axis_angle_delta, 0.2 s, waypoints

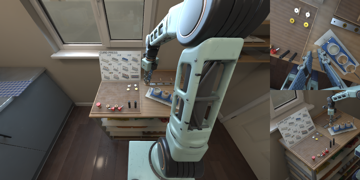R 504 43 1089, 1 0 -100, 59 -81 0, 19. Base. Camera -2 135 1561, 65 0 -76, 1 -100 0

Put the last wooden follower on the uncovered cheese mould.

position: 0.7 -5.2 -0.5; rotation: -0.99 -0.10 -0.10 0.3; gripper: 1.1
base: 0.0 0.0 0.0
